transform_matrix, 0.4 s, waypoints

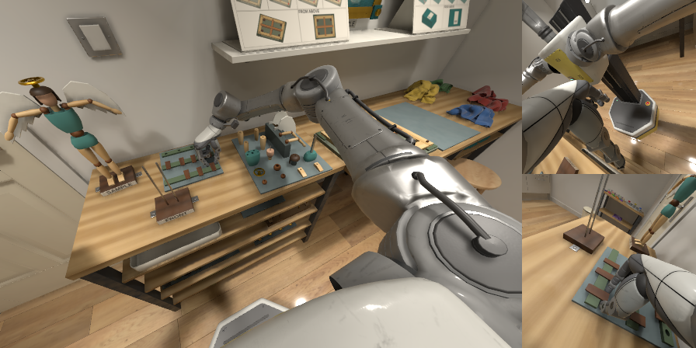R 685 -84 26, -14 1 -99, -1 100 1, 8, tips 16 33 134, 17 66 136, 6 47 81, -11 43 71. L 306 362 218, 0 0 -100, 71 71 0, 104, tips 9 10 133, 25 -112 135, 6 -113 135, -11 -113 131. Base. Head -26 46. Camera 127 -34 500, 62 -31 -72, -44 -90 0
right matrix: -0.990 -0.007 -0.140 0.685 -0.008 1.000 0.005 -0.084 0.140 0.006 -0.990 0.026; gripper: 0.008; thumb: 0.016 0.033 0.134; index: 0.017 0.066 0.136; middle: 0.006 0.047 0.081; ring: -0.011 0.043 0.071
left matrix: -0.705 0.709 0.002 0.306 0.709 0.705 0.001 0.362 -0.001 0.002 -1.000 0.218; gripper: 0.104; thumb: 0.009 0.010 0.133; index: 0.025 -0.112 0.135; middle: 0.006 -0.113 0.135; ring: -0.011 -0.113 0.131
base: 0.000 0.000 0.000
head: -0.455 0.800

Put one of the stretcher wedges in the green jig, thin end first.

right gripper: 0.000; thumb: 0.017 0.048 0.129; index: 0.019 0.050 0.130; middle: 0.006 0.047 0.076; ring: -0.011 0.043 0.068
left matrix: -0.705 0.709 0.003 0.306 0.709 0.705 0.002 0.362 -0.001 0.003 -1.000 0.218
